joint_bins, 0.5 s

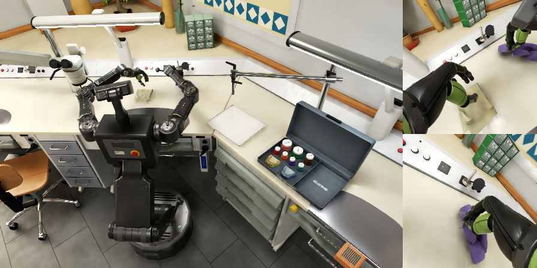R joints 92 19 -87 59 53 -65 60, 723 -138 87, 16 1 -99, 97 -21 15, 0, tips 14 43 123, 23 50 125, 5 51 124, -10 43 56, -22 42 51. L joints 92 30 -82 74 76 -56 43, 656 81 124, 4 -29 -96, -98 17 -9, 35, tips 15 -22 124, 24 -72 125, 6 -72 125, -10 -40 66, -22 -39 59. Torso joints 353. Base. Camera -938 -536 1235, 69 10 -71, 8 -99 -6

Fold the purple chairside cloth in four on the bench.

136 148 130 170 121 129 140 0 128 128 128 128 128 128 128 128 128 128 128 128 128 128 128 116 145 140 137 154 139 115 89 128 127 128 128 129 128 128 129 128 128 128 128 128 128 128 131 128 128 128
